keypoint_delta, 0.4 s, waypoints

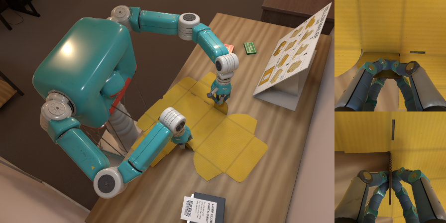R -37 880 422, 10 99 11, 99 -11 4, 3, tips 0 -8 121, 9 0 121, 0 8 121, -8 0 121. L 130 879 610, -9 99 -11, -99 -10 -5, 3, tips 0 6 123, 6 0 123, 0 -11 122, -11 0 121. Base. Camera 939, -10 83 54, 99 12 0

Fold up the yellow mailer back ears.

R531503533482501477474505477t500506497i492498496m499490495r510498494 L471503468525505522516501522t500490494i485500490m500512493r509500495
